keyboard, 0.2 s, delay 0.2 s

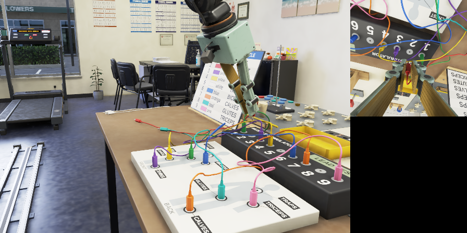R 210 183 820, 40 88 24, -50 0 87, 12. Base. Camera 1117, 0 25 97, 100 0 0

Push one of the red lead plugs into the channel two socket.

> d12 f2 w6 x12
